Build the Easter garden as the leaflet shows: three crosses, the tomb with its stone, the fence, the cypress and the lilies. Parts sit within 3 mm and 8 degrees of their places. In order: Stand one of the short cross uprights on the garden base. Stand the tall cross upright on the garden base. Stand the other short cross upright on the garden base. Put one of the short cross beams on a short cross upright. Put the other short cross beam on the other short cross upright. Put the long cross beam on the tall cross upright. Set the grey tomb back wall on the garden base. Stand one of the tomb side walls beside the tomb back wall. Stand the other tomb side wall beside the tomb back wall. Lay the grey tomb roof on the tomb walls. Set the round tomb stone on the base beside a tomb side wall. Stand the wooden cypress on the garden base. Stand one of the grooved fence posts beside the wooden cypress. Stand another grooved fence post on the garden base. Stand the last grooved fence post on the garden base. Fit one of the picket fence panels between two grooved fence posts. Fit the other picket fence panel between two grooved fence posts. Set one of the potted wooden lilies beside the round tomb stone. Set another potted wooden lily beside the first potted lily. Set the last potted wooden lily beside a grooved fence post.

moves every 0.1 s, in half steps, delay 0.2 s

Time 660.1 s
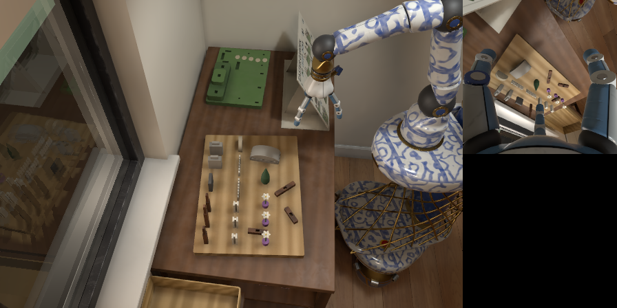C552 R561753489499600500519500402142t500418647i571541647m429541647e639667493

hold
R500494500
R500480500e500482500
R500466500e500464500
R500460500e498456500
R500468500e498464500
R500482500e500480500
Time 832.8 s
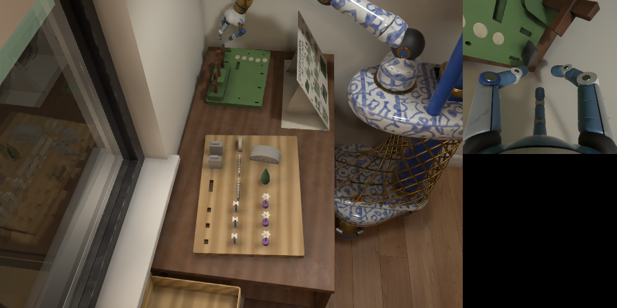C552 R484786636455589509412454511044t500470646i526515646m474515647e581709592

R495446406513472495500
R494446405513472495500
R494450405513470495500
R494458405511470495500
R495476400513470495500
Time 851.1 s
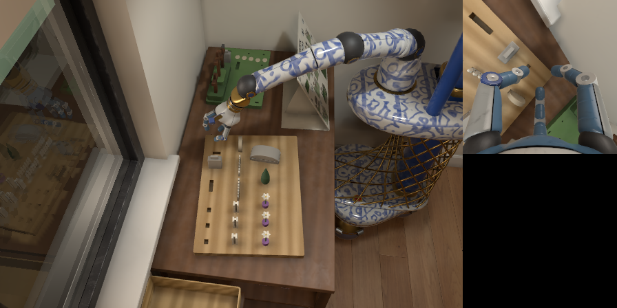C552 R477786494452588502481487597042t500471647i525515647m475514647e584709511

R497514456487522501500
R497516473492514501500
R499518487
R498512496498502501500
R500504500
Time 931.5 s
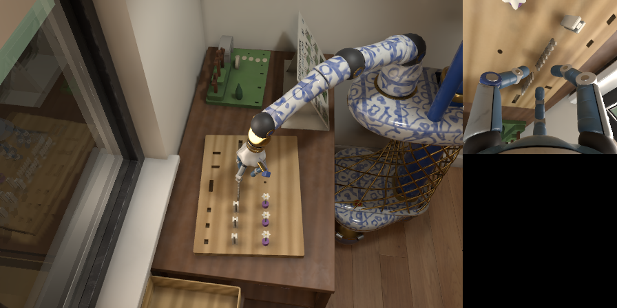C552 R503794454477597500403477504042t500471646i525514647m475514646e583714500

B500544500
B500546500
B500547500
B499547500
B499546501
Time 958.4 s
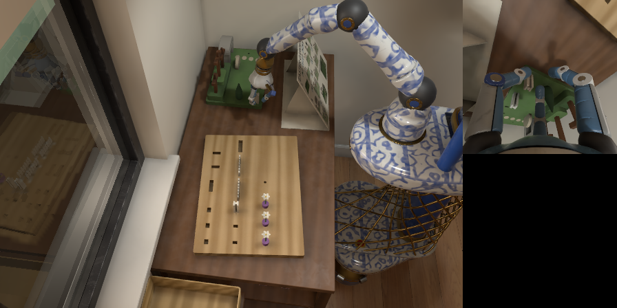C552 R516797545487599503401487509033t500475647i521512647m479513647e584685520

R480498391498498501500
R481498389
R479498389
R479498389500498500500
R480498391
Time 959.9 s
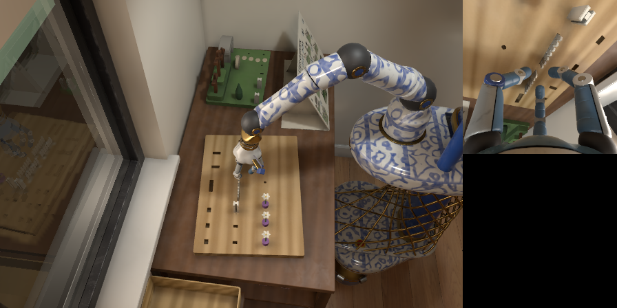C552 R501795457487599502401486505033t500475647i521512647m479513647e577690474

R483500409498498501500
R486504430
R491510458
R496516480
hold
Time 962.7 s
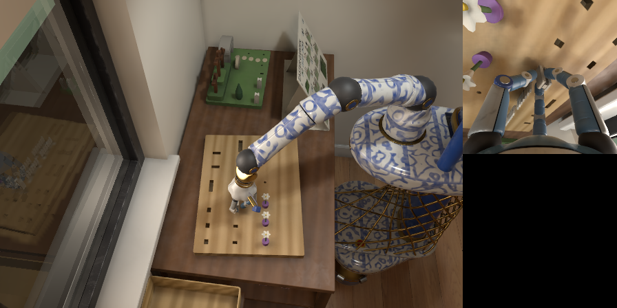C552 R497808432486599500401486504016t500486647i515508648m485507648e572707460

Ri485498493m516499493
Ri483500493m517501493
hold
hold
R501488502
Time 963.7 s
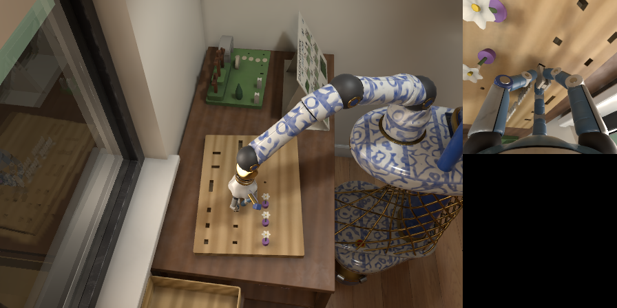C552 R497803433486599500401486503014t500486647i514506648m486507648e573704461

R516460584
R517474597
R518486605502502499500
R519492607
R519494607499502498500
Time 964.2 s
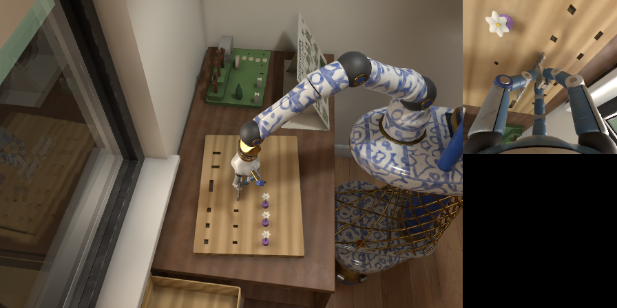C552 R500793450485599500401485504014t500486647i514506648m486507648e577691470

R519494607499504498500
R520494609
R519496607502502499500
R519494607502502499500
R519494607
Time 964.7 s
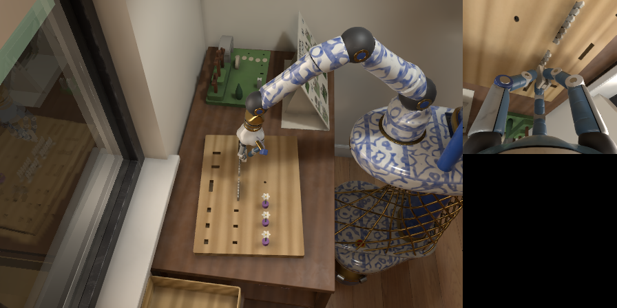C552 R505792478485599501401485507014t500486647i514506648m486507648e581683485

R520494609500502500500
R520496609
R519494607501504497500
R518494605
R519494607
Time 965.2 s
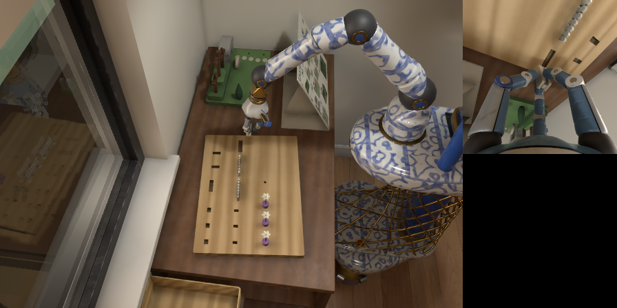C552 R510790507485599501401485508014t500486647i514506648m486507648e584679499

R519494607500502500500
R519494607
R519494607503502501500
R520494609
R519494607500504500500
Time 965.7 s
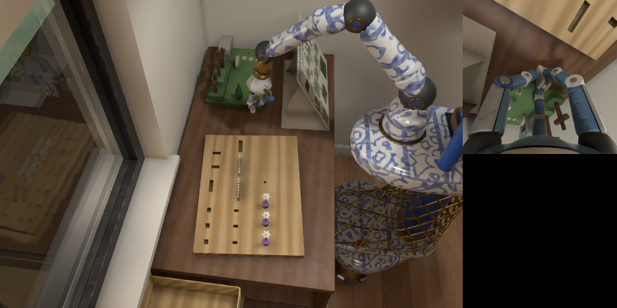C552 R514789535486599502402486510014t500486647i514506648m486507648e586680513

R519496607
R519496607
R519498607
R519500607503502501500
R519506607503504501500
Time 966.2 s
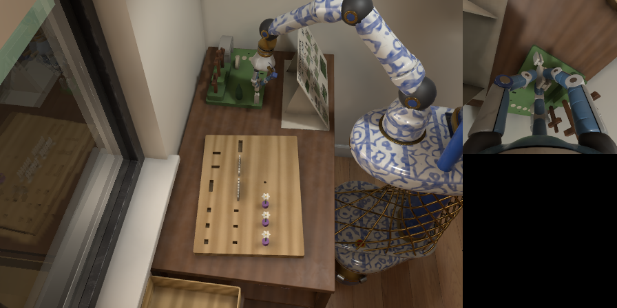C552 R519788564486599502402486512014t500486647i514506648m486507648e588684526

R520516604
R519532601500502500500
R516544595
R515548581501502502500
R511544563
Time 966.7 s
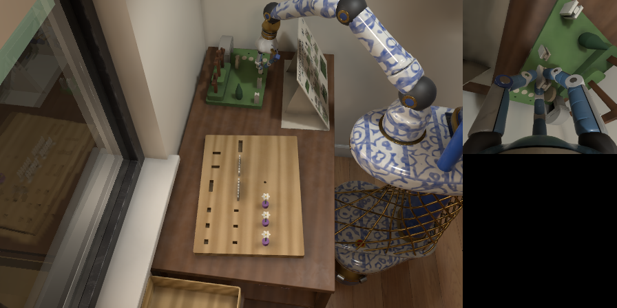C552 R524791592486599503402486514014t500486647i514506648m486507648e589696541

R506536539503502501500
R501526517
R500514504
hold
hold
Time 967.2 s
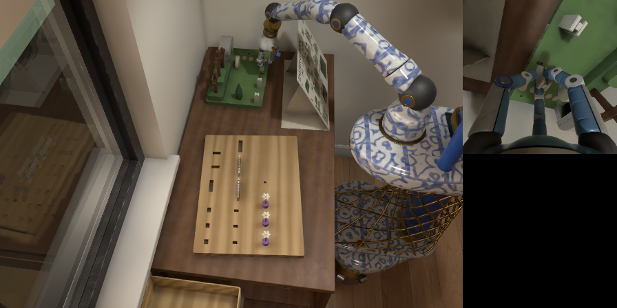C552 R526801606486599503402486515014t500486647i514506648m486507648e588709550

hold
hold
R500502500499500498500
R499506498498502496500
R497508499498502496500
R497508499498502496500
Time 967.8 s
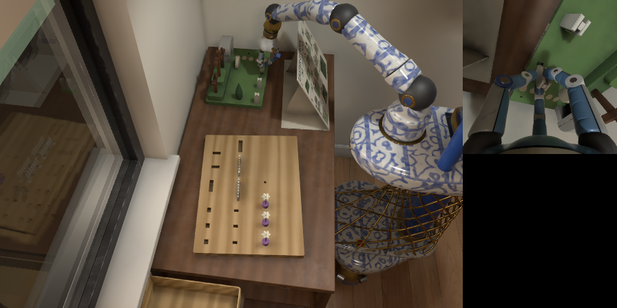C552 R526802607486599503402486515014t500486647i514506648m486507648e588710550

R499510498
R499510498
R500508500
R500508500
R500508500
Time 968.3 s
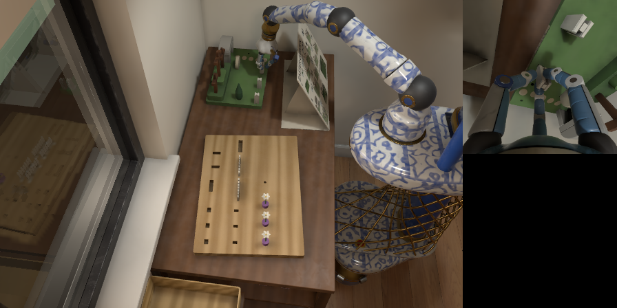C552 R526805606489599502402489517014t500486647i514506648m486507648e586713550

R500510500
R500510500
R500510500
R500508500
hold
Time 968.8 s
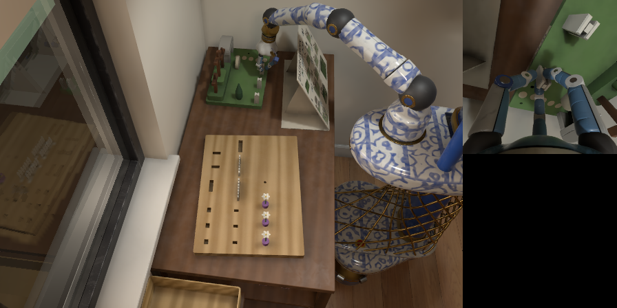C552 R526807606489599502402489517014t500486647i514506648m486507648e586715551

hold
Ri499500500m501500500
Ri499500500m501500500
Rt500499500i500501500m499500500
Rt500498500i501501500m499501500
Rt500497500m499502499
Rt500496500i502502499m498502499
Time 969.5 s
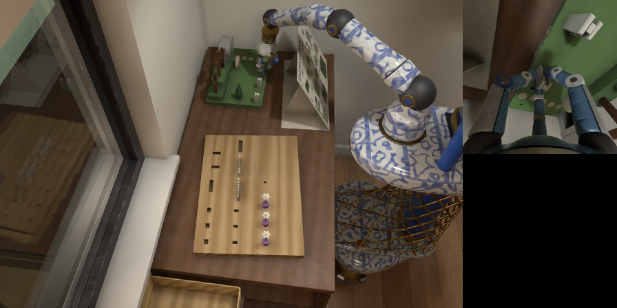C552 R526808606489599502402489517016t500486647i515506648m485507648e586715551

Rt500492500i506505499m494505499
Rt500494500i505504499m495504500
Ri503503500m497502500
Ri500501500
Rm501500500
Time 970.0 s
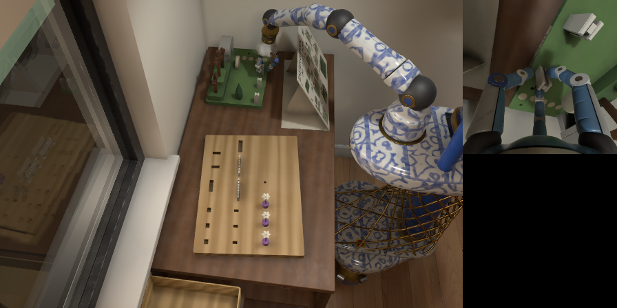C552 R526808606489599502402489517029t500478647i520510647m480511647e586715551

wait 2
R504486498
R504472498
R504456498
R500450496
R498462479
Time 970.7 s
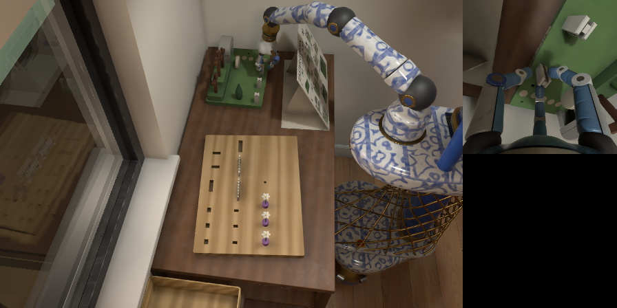C552 R526805606489599502402489517030t500477647i520511647m480511647e586713551

R492480460
R484492431501498497500
R481498408
R478498392499498498500
R478498390498496496500
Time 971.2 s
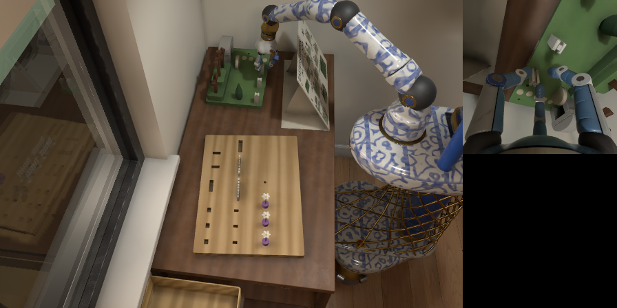C552 R524798595490599503402489516030t500477647i520511647m480511647e586703545

R478500390
R475500389498498496500
R477500388
R477500388499496498500
R477502388498496496500
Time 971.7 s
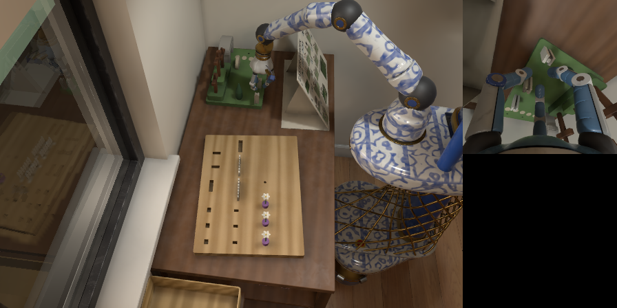C552 R518798566491600503401491514030t500477647i520511647m480511647e583692530

R477502388
R477504390498498496500
R476504391499496498500
R476504391499496498500
R476502391
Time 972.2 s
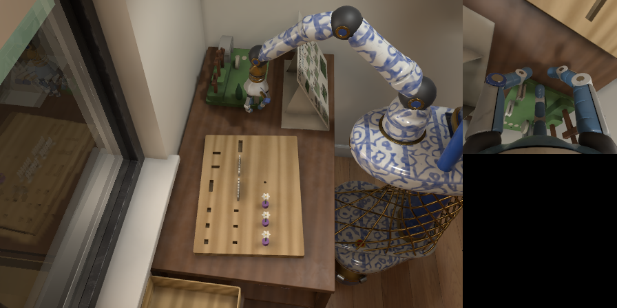C552 R513799536494600502401493512030t500477647i520511647m480511647e579688515

R477502390499498498500
R477504388498496496500
R475504389
R476504391499498498500
R477502390499498498500
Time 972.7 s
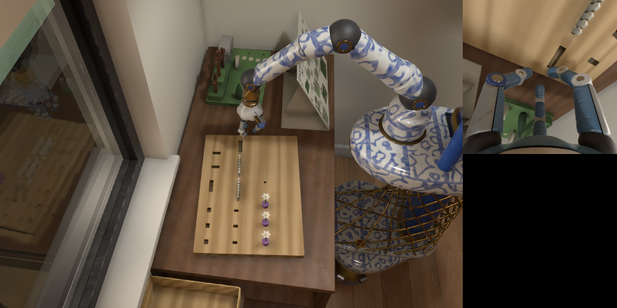C552 R507800507496600501400496509030t500477647i520511647m480511647e576689500

R477502390499496498500
R477504390
R476504391499498498500
R476502391499498498500
R477504395499496498500
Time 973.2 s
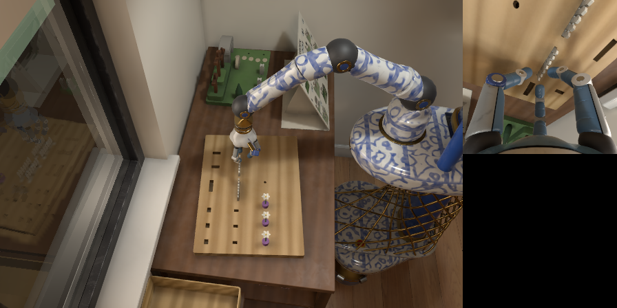C552 R501801477497600501400497507030t500477647i520511647m480511647e572694485

R483506407
R484508426
R490512456
R496516480498498501500
R498512496
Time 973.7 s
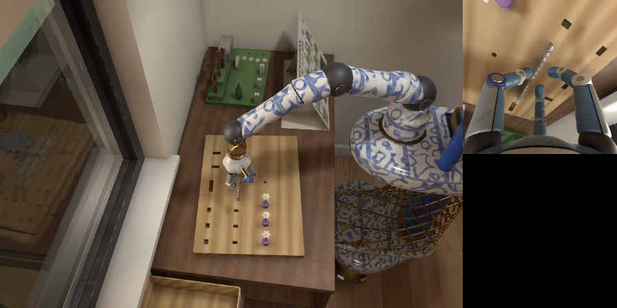C552 R496802453499600501400499505030t500477647i520511647m480511647e568705473

hold
R500500500
hold
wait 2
R501518502t500502499i498499499m502499499
R501536502499500498500t500505498i493496497m507496497
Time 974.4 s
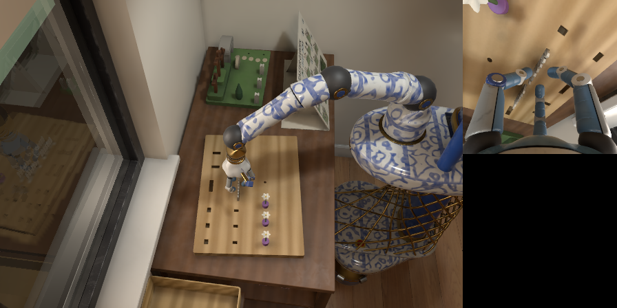C552 R496804452499600500400499504030t500477647i520511647m480511647e567707472

R501542502t500503500i497499500m503498500
R500532500t500501500i498499500m502499500
R500516500t500504499i495497498m505497498
R500504500t500501500i499499500m501499500
Rt500503499i496498498m504498498
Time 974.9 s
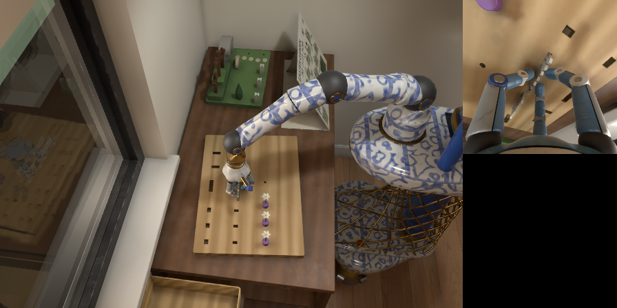C552 R496812452500600500400500504022t500480646i516510646m484509646e566711472

Rt500498501i503502502m497502502
Rt500501501i500500501m500500501
Rt500503501i499499502m501499502
Rt500504500i497498500m503498500
Rt500505500i496498500m504498500
Rt500505500i495497500m505497500
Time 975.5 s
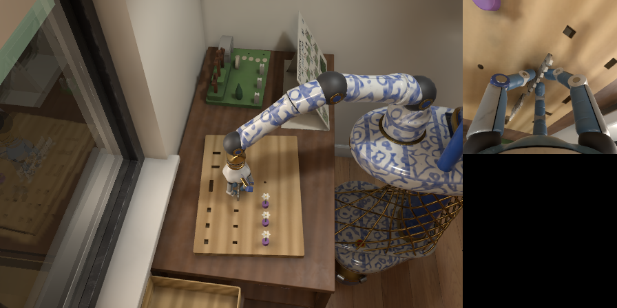C552 R496812452500600500400500504017t500483647i514508646m486508647e565712472

Rt500505500
Rt500499500i495497500m500499500
Rt500499499i495496499m499500499
Ri494496499
Rt500506498i497497498m505497498
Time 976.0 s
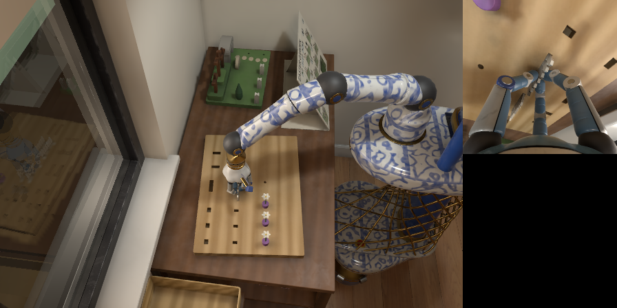C552 R496812452500600500400500504007t500488647i509506647m490506647e565712472

Rt500510497i494496496m510494496
Rt500512495i492494493m512493494
R500498500i491493493
R500488500i491492493m508493494
R500476500m508493495
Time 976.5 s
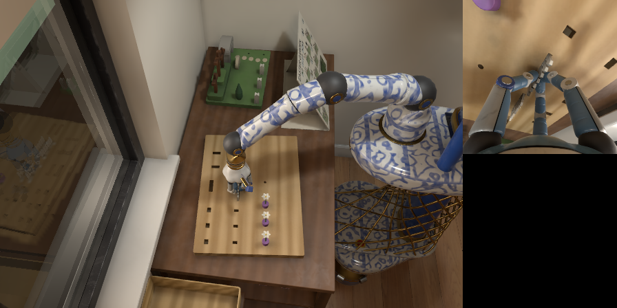C552 R496812452500600500400500504002t500489647i506505647m493505646e565712472

R501466502i492492494m509493494
R502460504
R503452518500502500500
R507446536
R511454558499502498500
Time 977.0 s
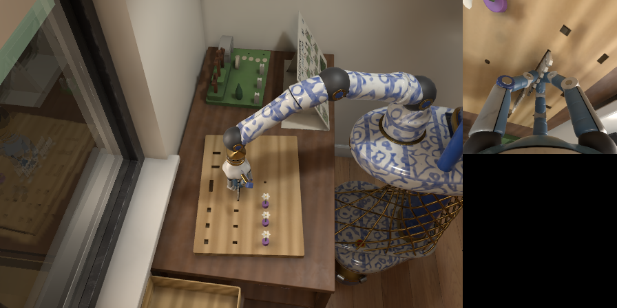C552 R496806453499600500400499504002t500489647i506505646m494505646e567708472

R516466578
R518480594501502497500
R521490602501504497500
R520494604
R520494604499502498500
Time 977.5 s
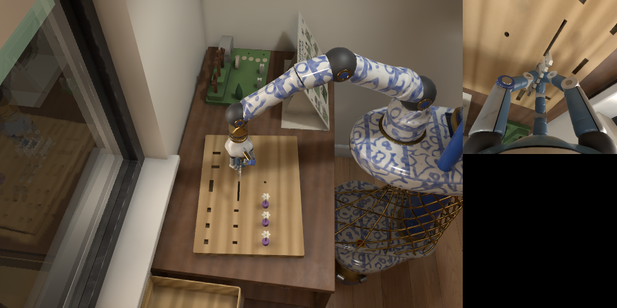C552 R499796469500600500400500506002t500489647i506505646m494505646e571696481

R520494604499504498500
R521496606501504497500
R520496604501504497500
R520494604
R520494604501502497500i493492495
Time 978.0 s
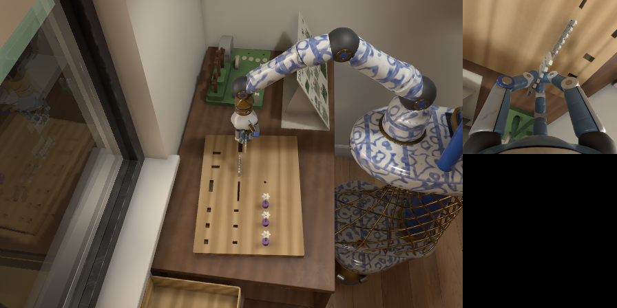C552 R504794497501600500400501509002t500489647i506505646m494505646e574691495

R520494604501502497500
R520494604501504497500
R521494606
R520494604499504498500
R518494605
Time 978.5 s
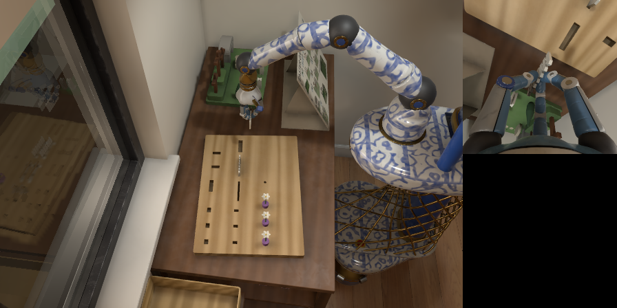C552 R509793525503600500401503512002t500489647i506504646m494505646e576690508

R520494604501504497500
R520494604
R519496603502502499500
R520496598500502500500
R516498584500504500500
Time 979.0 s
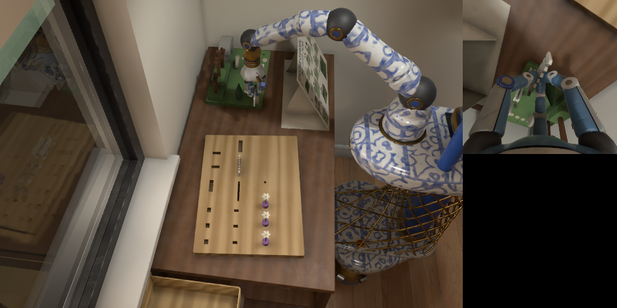C552 R514791553505600500401505514002t500489647i506504646m494505646e577694521

R513502566
R507510538
R503514516502500499500
R500512504i494492494m510492493
hold
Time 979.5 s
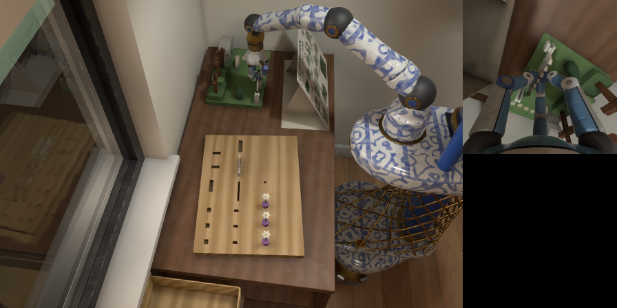C552 R518792573505600499401505516002t500489647i506504646m494505646e578700531

hold
hold
hold
R500500500
R502504499501504502500
R502508499502506504500
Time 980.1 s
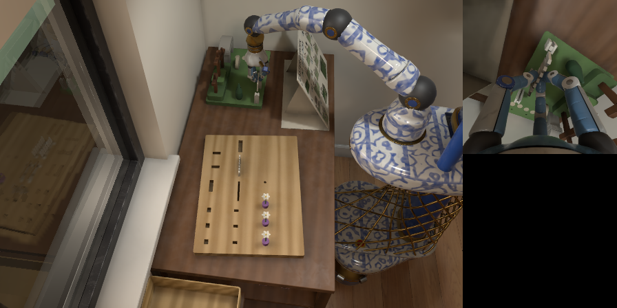C552 R518794573505600500402505516002t500489647i507504646m495505645e578701532

R502508499i494492496m508492494
R500506500501502502500
R500508500
R500510500
R500510500
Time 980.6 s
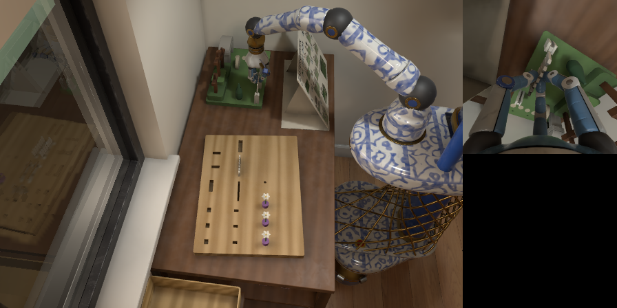C552 R518795573504600501402503519002t500489647i507504646m495505645e578701531

R500510500
R500510500
R500510500
R500510500
R502510499
